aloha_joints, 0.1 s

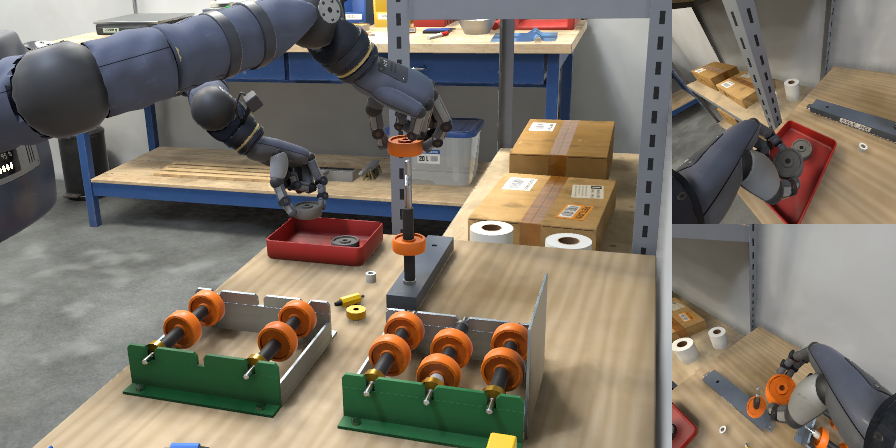R joints 104 17 -92 69 85 -56 61, 685 29 251, -2 41 -91, 100 6 0, 41, tips 14 15 124, 24 70 125, 7 72 125, -10 43 56, -22 42 51. L joints 71 68 -82 136 33 -84 126, 489 247 83, 33 -32 -89, -70 -72 0, 28, tips 15 -17 124, 15 -74 125, 7 -45 63, -10 -43 56, -22 -42 50. Torso joints 625. Base. Camera 805 -1069 523, -19 92 -33, 98 18 -4
[1.234, 1.178, -1.423, 2.369, 0.583, -1.461, 2.196, 0.29, 0.015, -0.017, 0.124, 0.015, -0.074, 0.125, 0.007, -0.045, 0.063, -0.010, -0.043, 0.056, -0.022, -0.042, 0.050, 1.813, 0.297, -1.605, 1.204, 1.482, -0.983, 1.068, 0.43, 0.014, 0.015, 0.124, 0.024, 0.070, 0.125, 0.007, 0.072, 0.125, -0.010, 0.043, 0.056, -0.022, 0.042, 0.051, 0.625, 0.000, 0.000, 0.000]

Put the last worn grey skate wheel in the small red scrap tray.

[1.218, 1.178, -1.430, 2.363, 0.563, -1.451, 2.201, 0.13, 0.016, -0.028, 0.122, 0.016, -0.063, 0.123, 0.007, -0.044, 0.063, -0.010, -0.043, 0.056, -0.021, -0.041, 0.051, 1.813, 0.283, -1.607, 1.196, 1.476, -0.984, 1.074, 0.27, 0.015, 0.024, 0.123, 0.023, 0.064, 0.124, 0.007, 0.068, 0.124, -0.010, 0.043, 0.056, -0.022, 0.042, 0.051, 0.625, 0.000, 0.000, 0.000]
